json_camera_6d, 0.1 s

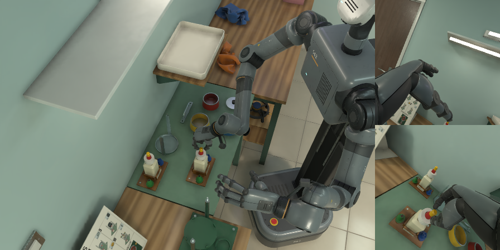R 64 98 1600, 3 59 81, -97 -19 17, 8, tips 17 29 124, 25 64 125, 6 43 76, -13 40 66. L 147 156 1060, -47 -47 74, 87 -11 49, 96, tips 17 13 122, 29 -106 124, 6 -107 125, -18 -107 121. Base. Camera 1564, -3 -58 -81
{"right": {"position": [0.064, 0.098, 1.600], "rotation": [-0.258, 0.787, -0.560, -0.966, -0.195, 0.172], "gripper": 0.008, "thumb": [0.017, 0.029, 0.124], "index": [0.025, 0.064, 0.125], "middle": [0.006, 0.043, 0.076], "ring": [-0.013, 0.040, 0.066]}, "left": {"position": [0.147, 0.156, 1.060], "rotation": [0.152, -0.874, -0.461, 0.868, -0.105, 0.485], "gripper": 0.096, "thumb": [0.017, 0.013, 0.122], "index": [0.029, -0.106, 0.124], "middle": [0.006, -0.107, 0.125], "ring": [-0.018, -0.107, 0.121]}, "base": [0.000, 0.000, 0.000]}

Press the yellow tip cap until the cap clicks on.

{"right": {"position": [0.065, 0.100, 1.606], "rotation": [-0.258, 0.786, -0.561, -0.966, -0.194, 0.172], "gripper": 0.008, "thumb": [0.017, 0.029, 0.124], "index": [0.025, 0.064, 0.125], "middle": [0.006, 0.044, 0.075], "ring": [-0.013, 0.040, 0.067]}, "left": {"position": [0.147, 0.156, 1.061], "rotation": [0.152, -0.874, -0.461, 0.868, -0.105, 0.485], "gripper": 0.096, "thumb": [0.017, 0.013, 0.122], "index": [0.029, -0.106, 0.124], "middle": [0.006, -0.107, 0.125], "ring": [-0.018, -0.107, 0.121]}, "base": [0.000, 0.000, 0.000]}
